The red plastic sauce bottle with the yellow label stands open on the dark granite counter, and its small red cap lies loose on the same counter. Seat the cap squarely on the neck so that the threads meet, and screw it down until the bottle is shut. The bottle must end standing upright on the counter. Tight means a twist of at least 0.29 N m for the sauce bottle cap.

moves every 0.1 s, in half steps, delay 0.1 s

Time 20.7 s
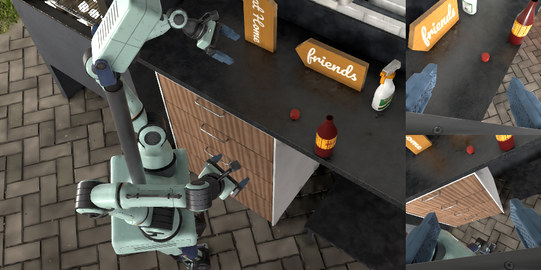C555 R492815440536564568571528436094e397791410 L499815559578561488475512404094e386793536

hold
R510504503504498498500 L510502501496502498500
R527512511510494491500 L528508505492504494500
R553526521517490487500 L563516509481504489500
R578538532521488483500 L601526511473502479500
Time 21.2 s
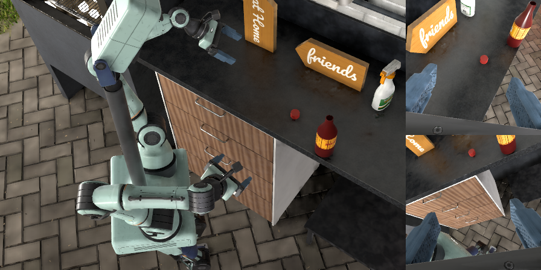C555 R495817441537560571573528438094e399791409 L502816560579559484474510404094e388793538

R596552537521488479500 L621534508469496474500
R606562542519490479500 L620538500471488474500
R611566544517494479500 L604540490477480477500
R609568544515496479500 L585542483481474483466
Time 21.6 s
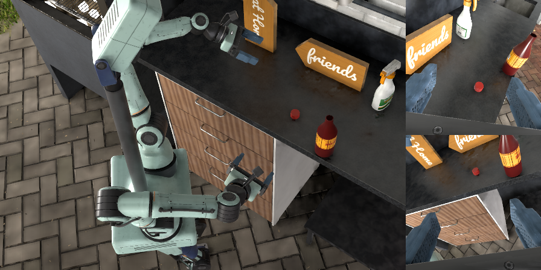C555 R512826448537546580581526448094e413789403 L523822560587543477477495403094e400792547

R607568546511498479500 L569548476485468489500
R603570549509500481500 L559554471490466497500
R599568549509502481500 L548560465492466504500
R593564547507502484500 L542562464493468510500
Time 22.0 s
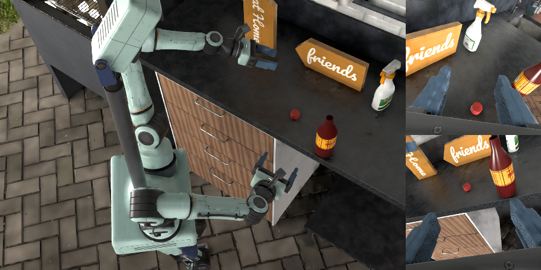C555 R531839457540536584585520451094e436789401 L536831556593537491496487401060e408792551

R578556542505502486500 L532558464495472512500
R562544537503502488500 L524552471497476512500
R550534531501502488500 L517546475497480514500
R542530530501502490500 L515544475497482516500
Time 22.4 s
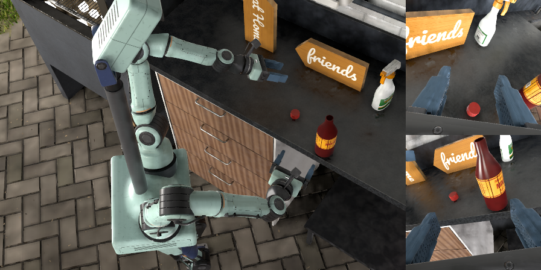C555 R545849465544530585586514451094e454792404 L542841550590543506514485402060e418790547

R542530532501502490500 L514550471497482520500
R546534534501502490500 L514558467499482524500
R548538539501504490500 L514568465500480530500
R548540541501504488500 L514576461500480536500
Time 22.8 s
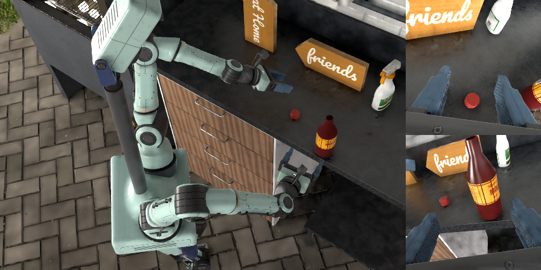C555 R553854471546526585586509450094e464796406 L544851545582555515527486405060e426789544

R544538544499504488500 L512578459498480540500e585514485
R542534542499502488500 L508578460498482542500
R532528536499502490500 L504570468498484538500
R523522527 L503554472500488532500
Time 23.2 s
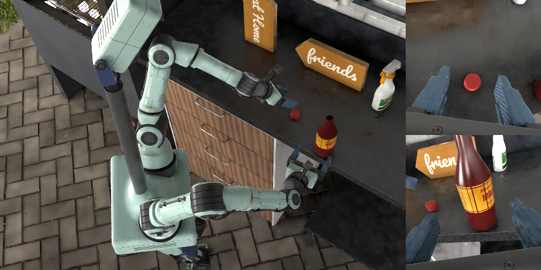C555 R561861478550523584586502449094e475802410 L546865538563574524541494409060e441791541

R513512517500502496500 L501534482501492520500
R506506508 L499516490501496510500
hold
hold
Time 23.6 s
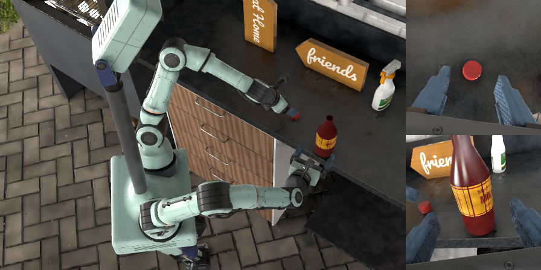C555 R564864481551521583585500448094e479804412 L546871534552581527546500411060e450794539

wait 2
R502502504 L502502502
R515508525 L512516507
R531516550502500498500 L523532513
R544522570504500498500 L529550516
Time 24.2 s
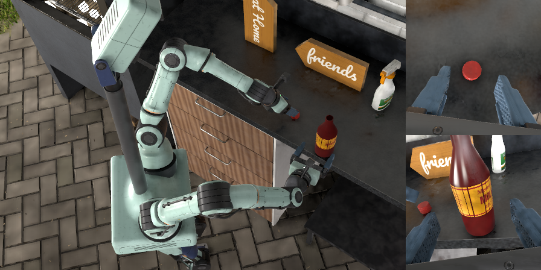C555 R564864483551521583585500448094e480805412 L547871535553581527546500411060e450794539

R546524576504500498500 L529556516
R542518570504500498500 L525554513
R533514560 L519544509
R526510541 L512530507
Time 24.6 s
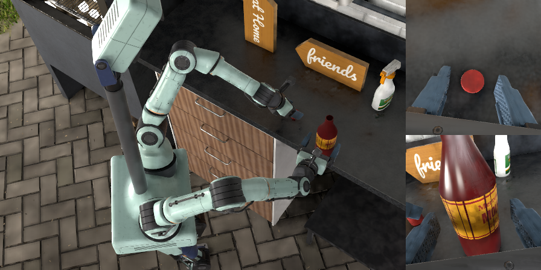C555 R571868494551519584586500448094e488812419 L551880537552581527546500411060e458798539

R517506525 L506520504
R509502512
R502500506500500500464 L500504500500500500460
L500500500500500500460
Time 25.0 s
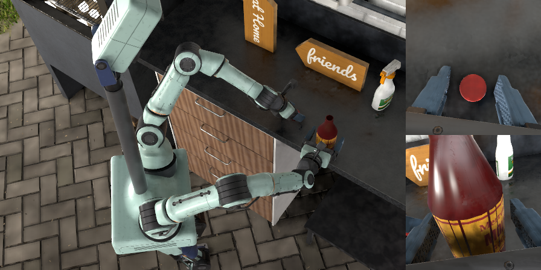C555 R576869502551518584586500448094e492816423 L554885538553581527546500411060e461799539

L500500500500500500476
hold
hold
L500500500
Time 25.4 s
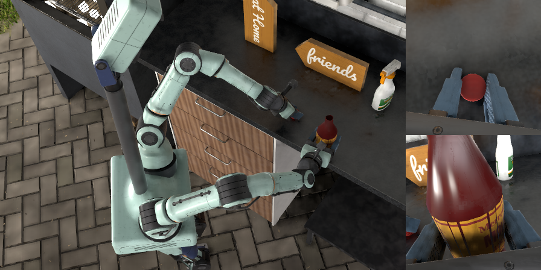C555 R576869502551518584585500448069e492816423 L554885538553581527546500411032e461799539

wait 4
L502476498
L508448492500498500500
L515414483500496500500
L523396473500494500500
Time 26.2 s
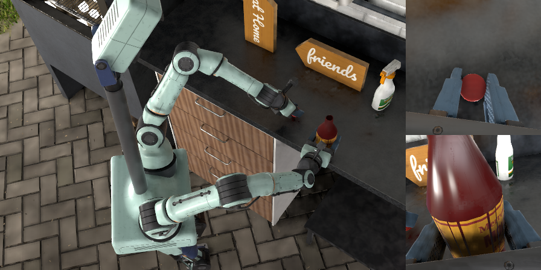C555 R576869502551518584586500448069e492816423 L554880538552581527546500411032e459799539

L528384462500492500500
L530384454500492500500
L531390446500492500500
L533394438502494500500
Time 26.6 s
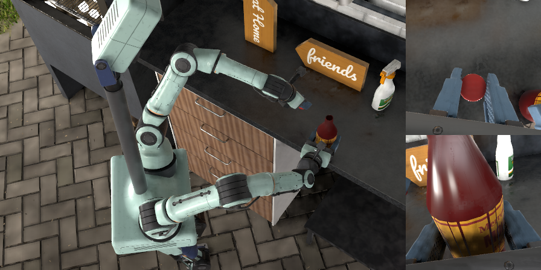C555 R576869502551518584586500448069e492816423 L559859531551581530550500414032e459797536

L532400428502494500500
R500500500 L532408420500494500500
L529422412500492500500
L527438406
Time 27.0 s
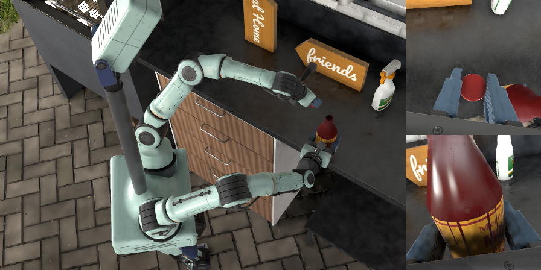C555 R576869502551518584585500448069e492816423 L565841517549581532554500416032e465800528

L523456403502494500500
L519472407
L512488421500496498500
L507498444
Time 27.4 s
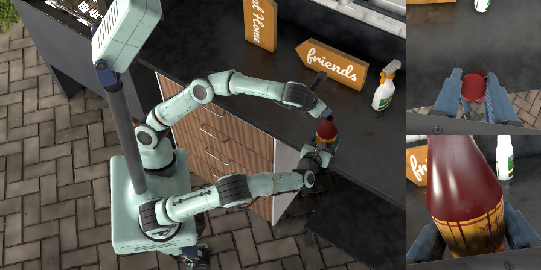C555 R576869502551518584586500448069e492816423 L569833500548581534557501418032e475806512

L502502470
hold
hold
hold
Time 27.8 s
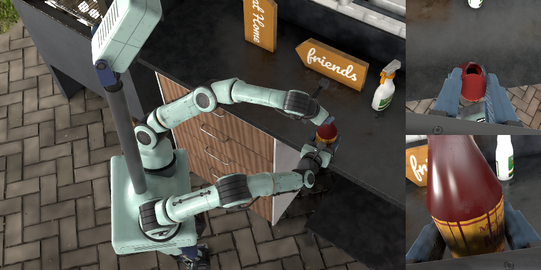C555 R576869502551518584586500448069e492816423 L569833494549581534557500418032e477810506

L502500502
L506500504
L510500505
L512502507
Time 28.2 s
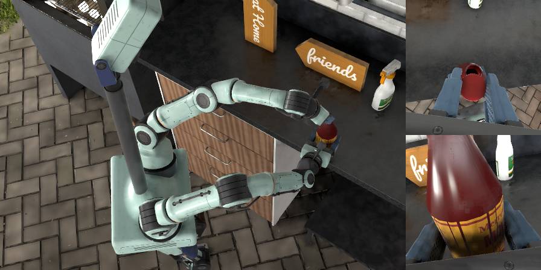C555 R576869502551518584586500448069e492816423 L570833495549581534557500418032e477810506

L510502507
L510502507
L510500507
L510502507
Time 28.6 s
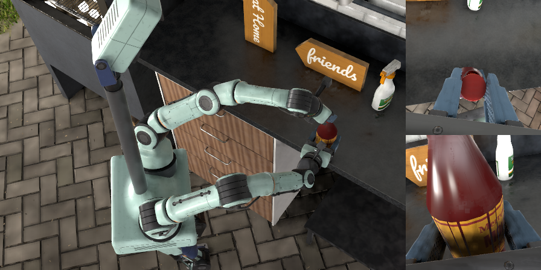C555 R576869502551518584586500448069e492816423 L572834496549581534557500418032e479812505

L510502507
L510504507
L510506505
L506508504
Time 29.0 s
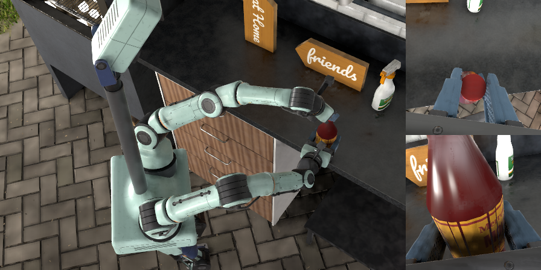C555 R576869502551518584586500448069e492816423 L574834497548581534557500418032e481814504

L504510502
L500510500
L500512500
L500512500
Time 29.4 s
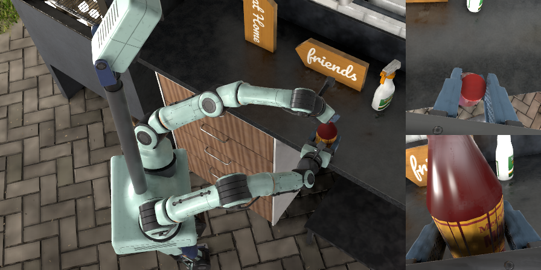C555 R576869502551518584586500448069e492816423 L575836498549581534557500418032e481815505

L500514500
L500514500
L500514500
L500512500
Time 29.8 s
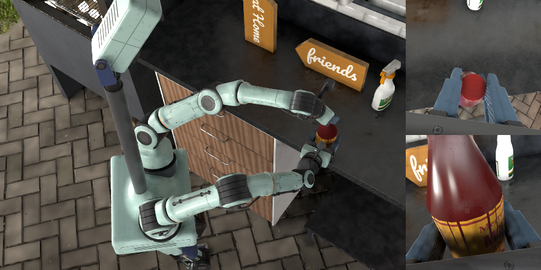C555 R576869502551518584586500448069e492816423 L575838498549581534557500418032e481813506

L500510500
hold
L500500500
hold
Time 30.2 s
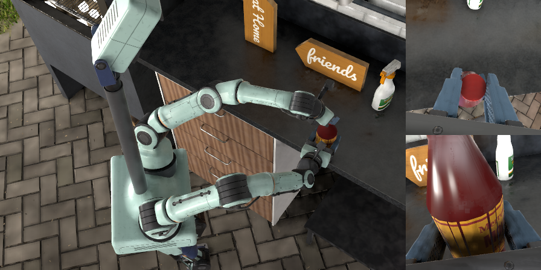C555 R576869502551518584586500448069e492816423 L575839498549581534557499418032e480813507

hold
hold
hold
hold
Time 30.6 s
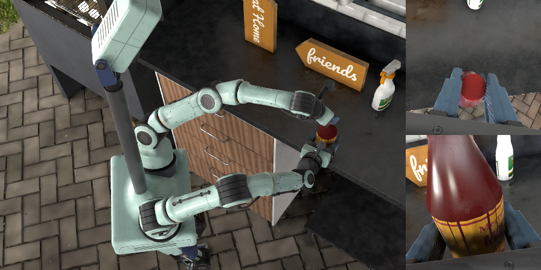C555 R576869502551518584585500448069e492816423 L575839498549581534557500418032e480813507

L502500498500512500500
L502500498502526500500
L502500498500542500500
L502500496500552500500
L502500496500558500500
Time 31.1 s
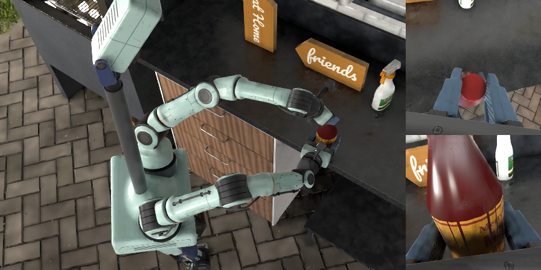C555 R576869502551518584585500448069e492816423 L575839497553581527546500411032e478810512

L502500496502560500500
L502500496502560500500
L500500496502560500500
L500500496502560500500
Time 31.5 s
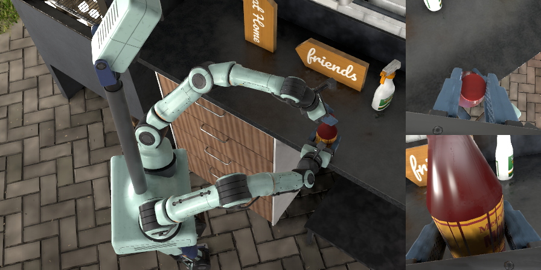C555 R576869502551518584585500448069e492816423 L575840497559581506510500401032e474806524

L500500496502558500500
L500500498502558500500
L500500498502558500500
L498500498502560498500
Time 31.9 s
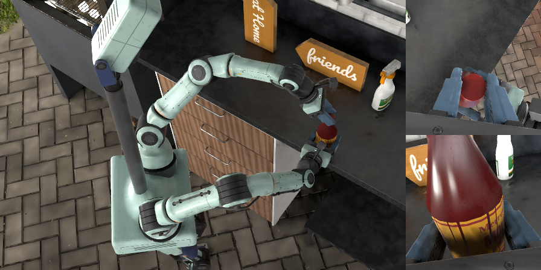C555 R576869502551519584585500448069e492816423 L575840496557581484473500404032e473808532

L498500498502560498500
L498500498502560498500
L498500498502558500500
L498500498502552500500
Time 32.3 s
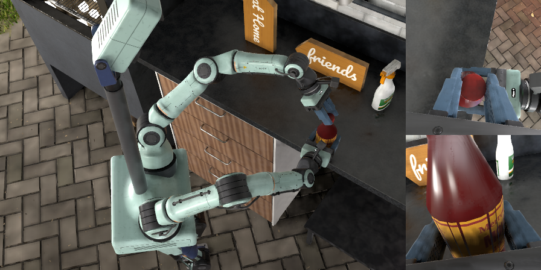C555 R576869502551519584586500448069e492816423 L574840495547581464439500421032e478814536

L500500500502544498500
L500500500502532498500
L500500502502520498517
L500502502502510498500
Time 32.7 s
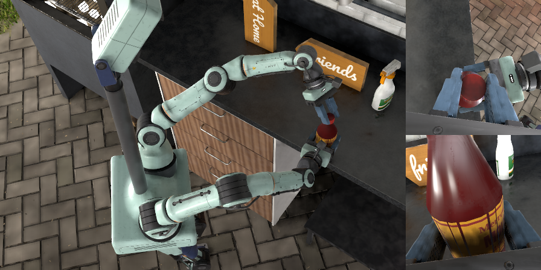C555 R576869502551519584585500448069e492816423 L574840495535581452420499440032e486822530

hold
hold
L502498498500496500500
L502498500500482500500e486488533
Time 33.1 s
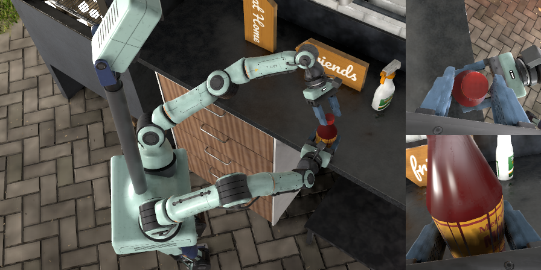C555 R576869502551518584586500448069e492816423 L574840495532581450416500446049e487823529

L502500500500464500500
L502498502500444500500
L502498504500424500500
L502500504500408500500
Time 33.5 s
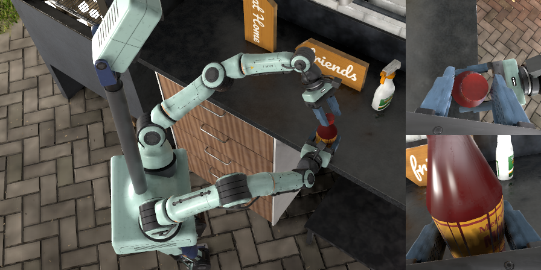C555 R576869502551519584586500448069e492816423 L574840495541581458428500430049e482819536

L502500506500398500500
L502500506498396500500
L502498508498396500500
L500500508500396500500
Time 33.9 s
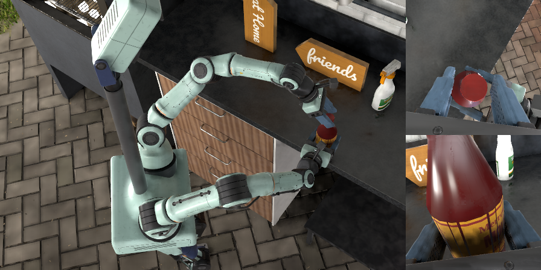C555 R576869502551518584586500448069e492816423 L575840496556581484473501404049e474809533

L500500508500394500500
L498500506500402500500
L498500504500418500500
L496500502502440500500
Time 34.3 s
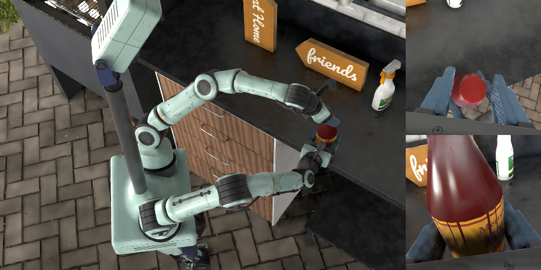C555 R576869502551518584586500448069e492816423 L575840498553581525544500410049e479811515

L496502502502462500500
L496502500500480500469
L498500500500492500500
hold
